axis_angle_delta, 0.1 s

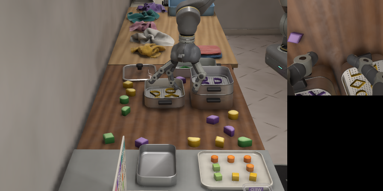R 565 108 138, 4 2 -100, 87 -50 3, 54, tips 0 -44 176, 30 124 157, 0 33 178, -30 125 157. Base. Camera 972 1703 788, -14 -91 -39, -99 16 -2

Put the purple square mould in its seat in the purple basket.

position: 2.4 2.3 -0.5; rotation: 0.02 -0.37 -0.93 2.7; gripper: 4.7; thumb: 0.0 0.2 -0.1; index: 0.0 0.0 0.1; middle: 0.0 -0.4 -0.1; ring: 0.0 0.0 0.0
